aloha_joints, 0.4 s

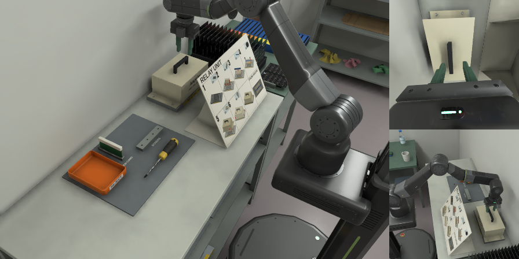R joints 12 59 42 0 79 75, 719 -211 205, -1 0 -100, -100 -4 1, 42. Torso joints 527. Base. Camera 74 901 934, 34 -66 -68, -87 -50 5
[0.216, 1.035, 0.730, 0.002, 1.385, 1.315, 0.38, 0.527, 0.000, 0.000, 0.000]

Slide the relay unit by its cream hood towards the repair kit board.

[0.212, 1.061, 0.702, -0.003, 1.381, 1.375, 0.38, 0.527, 0.000, 0.000, -0.001]
